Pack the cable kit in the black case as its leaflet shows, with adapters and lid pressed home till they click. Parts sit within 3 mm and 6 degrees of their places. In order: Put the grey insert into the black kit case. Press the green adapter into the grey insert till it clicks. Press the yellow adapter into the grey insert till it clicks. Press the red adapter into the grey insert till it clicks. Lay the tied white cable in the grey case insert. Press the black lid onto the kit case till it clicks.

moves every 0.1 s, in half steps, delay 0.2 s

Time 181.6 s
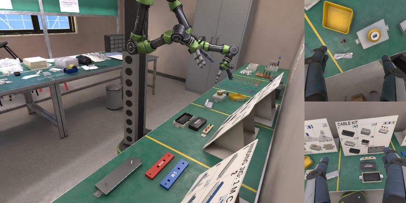C525 R583556510559565452437500423126t500425646i512574647m488574647e478548578 L658612607511599494406509466126t500575645i512426647m488426647e590540643

B524539462
B521534466
B519529470
B516525475
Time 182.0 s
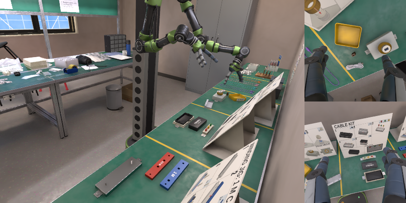C525 R587556512553565445428500431126t500425646i512574647m488574647e490548592 L673612599511599493403509478126t500575645i512426647m488426647e609540643

B512520480
B509515485
B506510490
hold
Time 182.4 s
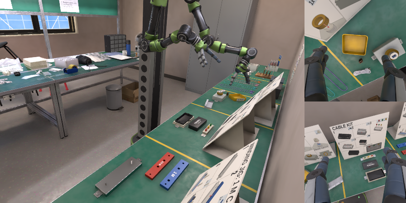C525 R589556512549565441423500436126t500425646i512574647m488574647e497548598 L681612593510599492402509485126t500575645i512426647m488426647e619540642

hold
hold
hold
hold
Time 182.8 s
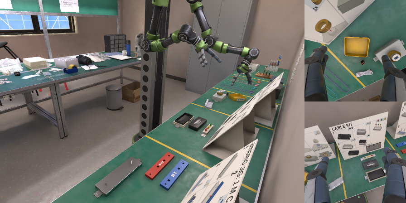C525 R589556513548565441422500437126t500425646i512574647m488574647e498548599 L683612592510599492401509486126t500575645i512426647m488426647e621540642

hold
hold
hold
hold
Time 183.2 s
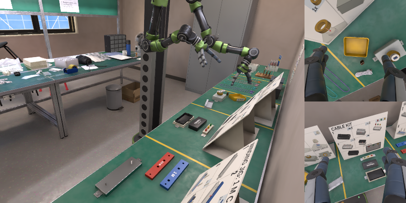C525 R589556512548565441422500437126t500425646i512574647m488574647e498548599 L682612592510599492401509486126t500575645i512426647m488426647e621540642

hold
L484500496500502500500t500493500i500507500m500507500
L472502489500506500500t500488500i500512500m500512500
L460504483501508501500t500488500i500512500m500512500
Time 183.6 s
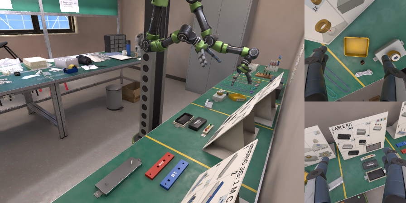C525 R589556512548565441422500437126t500425646i512574647m488574647e498548599 L682612592510599492401509486126t500575645i512426647m488426647e621540642

L452504481503510500500t500489500i500511500m500511500
L445506476503512500500t500489500i500511500m500511500
L436506474503514500500t500489500i500511500m500511500
L430508471501514501500t500489500i500511500m500511500
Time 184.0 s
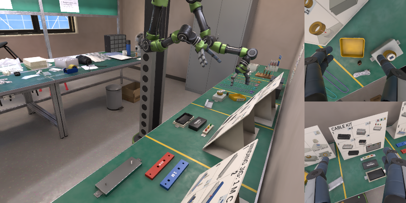C525 R589556512548565441422500437126t500425646i512574647m488574647e498548599 L676613589510599493401509491102t500560646i512441647m488441647e616542642

L429508469501516501500t500489500i500511500m500511500
L429510469503516503500t500489500i500511500m500511500
L429508469503516503500t500489500i500512500m500512500
L429508469503516503500t500489500i500512500m500512500
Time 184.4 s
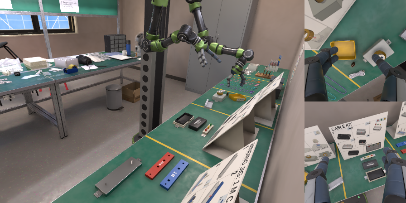C525 R589556512548565441422500437126t500425646i512574647m488574647e498548599 L665614584509599493400509499075t500547646i512454647m488454647e611544641

L428508471501516501500t500488500i500512500m500512500
L428508471501516501500t500488500i500512500m500512500
L426508469501514501500t500487500i500513500m500513500
L426508469501514501500t500495499i500504499m500504499
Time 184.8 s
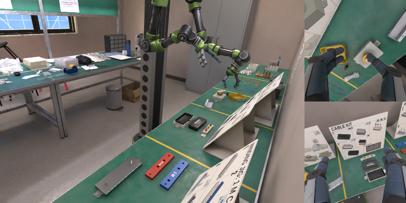C525 R589556512548565441422500437126t500425646i512574647m488574647e498548599 L654616579507600494401508508048t500533646i512468647m488468647e606546640

L428510471504516501500t500485495i500512497m500512497
L429508469504516501500t500495499i500503499m500503499
L429508469503516503500t500487496i500511498m500511498
L429508469501514501500t500504502i500498501m500498501
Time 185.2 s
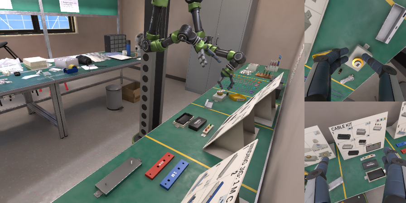C525 R589556512548565441422500437126t500425646i512574647m488574647e498548599 L643617574506600495402507517023t500520644i512479645m488479645e602546639

L428508471501516501500
L428508471501516501500
L428508471501516501500i500498501m500498501
L429508469501514501500
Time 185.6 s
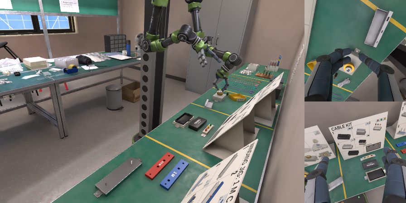C525 R589556512548565441422500437126t500425646i512574647m488574647e498548599 L631619569505600497403506525023t500520645i512480646m488480646e598547637

L429510469501514501500
L435514472503514503500
L440520475503514503500
L450526479501512501500
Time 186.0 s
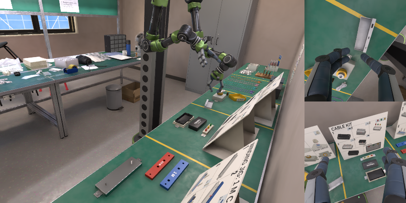C525 R589556512548565441422500437126t500425646i512574647m488574647e498548599 L620621564504600498406505533026t500522645i512479647m488479647e596546634

L457532483501510501500
L469534489
L480534495
L489532500
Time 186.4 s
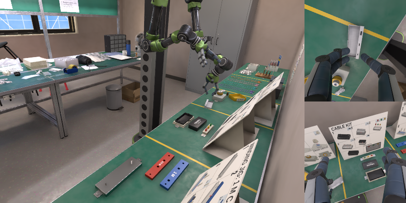C525 R589556512548565441422500437126t500425646i512574647m488574647e498548599 L612625560503600499408504539026t500522645i512479647m488479647e595545630

L496530501
L499522501
hold
L499506501
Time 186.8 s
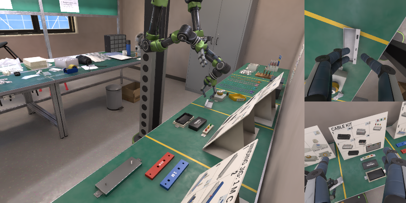C525 R589556512548565441422501437126t500425646i512574647m488574647e498548599 L610630559503600499408503540026t500522645i512479647m488479647e595544628

hold
hold
hold
L500498503
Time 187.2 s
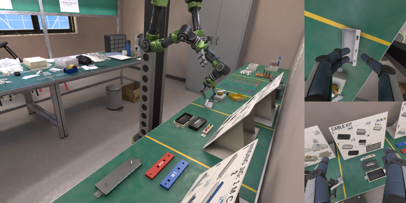C525 R589556512548565441422501437126t500425646i512574647m488574647e498548599 L610632559503600499408503540026t500522645i512479647m488479647e595544628

hold
L501506504
L500522506500502500500
L500536508
L499542507
L500540506
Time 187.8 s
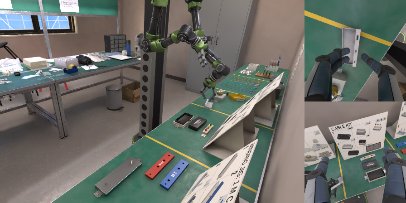C525 R589556512548565441422501437126t500425646i512574647m488574647e498548599 L610635560503600499409503541026t500522645i512479647m488479647e596543627

L500534503499500499500
L500526503
L500518503
hold
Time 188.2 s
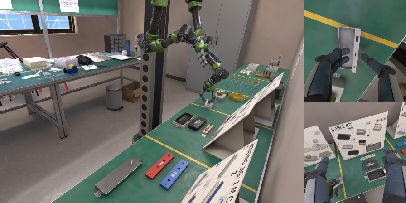C525 R589556512548565441422501437126t500425646i512574647m488574647e498548599 L610641560503600499409504541026t500522645i512479647m488479647e597541624

hold
L499500501
hold
Lt500496500i500505500m500505500
hold
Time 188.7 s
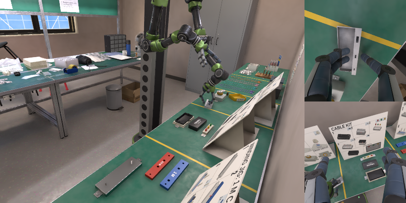C525 R589556512548565441422501437126t500425646i512574647m488574647e498548599 L610642560504600499409504541026t500522645i512479647m488479647e597541623

Lt500496500i500505500m500505500
Lt500496500i500505500m500505500
Lt500496500i500505500m500505500
Lt500496500i500505500m500505500
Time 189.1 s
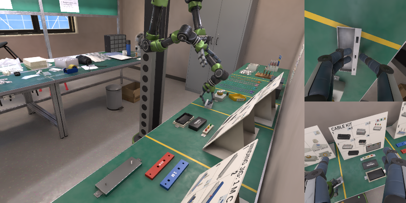C525 R589556512548565441422501437126t500425646i512574647m488574647e498548599 L610642560504600499409504541016t500517645i512484647m488484647e597541623

Lt500496500i500505500m500505500
Lt500501500i500503500m500503500
Lt500497499i500503499m500503499
Lt500494497i500505497m500504497
Lt500490496i500506497m500506497
hold
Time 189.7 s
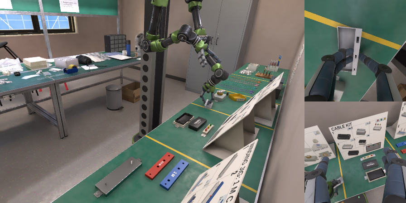C525 R589556512548565441422501437126t500425646i512574647m488574647e498548599 L610642560504600499409504541010t500515646i512489647m488489647e597541623

Lt500492497
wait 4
L499498504
hold
hold
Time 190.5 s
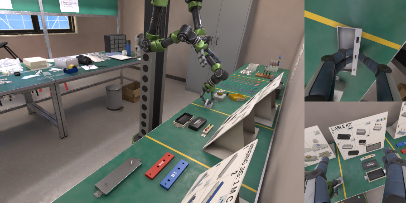C525 R589556512548565441422501437126t500425646i512574647m488574647e498548599 L610642560504600499409504541008t500514645i512489646m488489646e597541623

hold
hold
L499494501
L500474500
L500448503
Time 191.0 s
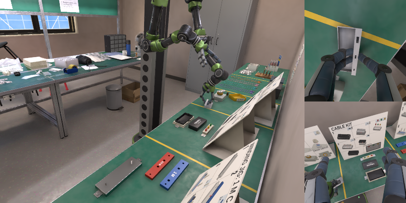C525 R589556512548565441422501437126t500425646i512574647m488574647e498548599 L610642561504600499409504541008t500514645i512489646m488489646e597541623

L504418507
L509400514500496500500
L517412520500482500500
L526438528500468500500
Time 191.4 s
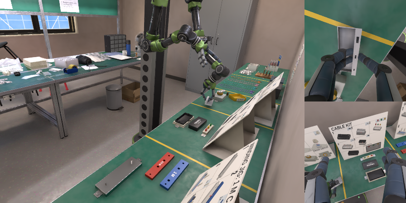C525 R589556512548565441422501437126t500425646i512574647m488574647e498548599 L610631561503600498409504540008t500514645i512489646m488489646e595545630

L533466535500456500500
L540480539500452500500
L541488541500450500500
L543490542500450500500
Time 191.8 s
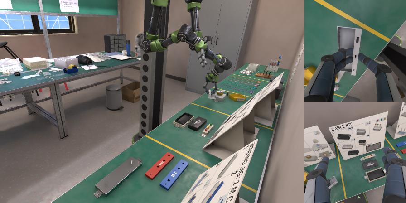C525 R589556512548565441422501437126t500425646i512574647m488574647e498548599 L615623566504600499402504521008t500514645i512489646m488489646e594548638

L543490545500450500500
L543490545500450500500
L544490543500450500500
L541492544500450500500
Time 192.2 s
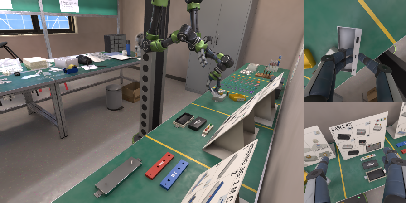C525 R589556512548565441422501437126t500425646i512574647m488574647e498548599 L623622572504600500400504493008t500514645i512489646m488489646e593550646

L543490542500450500500
L543490542500450500500
L544490543500448500500
L543490545500448500500
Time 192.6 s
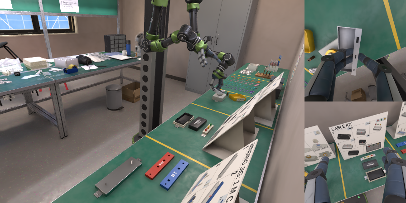C525 R589556512548565441422501437126t500425646i512574647m488574647e498548599 L630620579503600501406503465008t500514645i512489646m488489646e592551652

L544490543500450497500
L543490542501450499500
L543490542500450500500
L543490542500450500500
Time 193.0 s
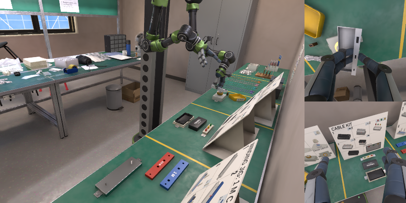C525 R589556512548565441422500437126t500425646i512574647m488574647e498548599 L637619586503600502420504440008t500514645i512489646m488489646e590552656

L541492544500450500500
L543490542500450497500
L541492544500450497500
L544490543500450497500
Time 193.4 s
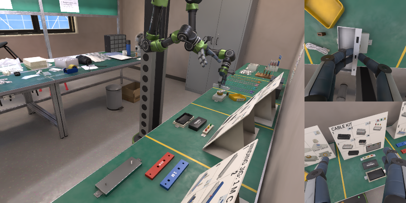C525 R589556512548565441422500437126t500425646i512574647m488574647e498548599 L644618593502600503440503420008t500514645i512489646m488489646e588552660

L544490543500450500500
L543490542500450500500
L543490542500450500500
L541490544501450499500
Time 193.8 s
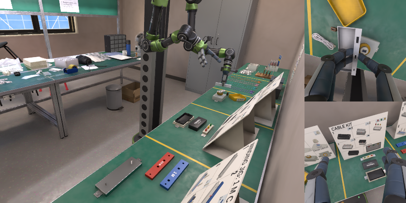C525 R589556512548565441422500437126t500425646i512574647m488574647e498548599 L651616599501600503465503407008t500514645i512489646m488489646e586552662

L544490543501450499500
L543490542500450500500
L543490542500450500500
L543490542499450499500
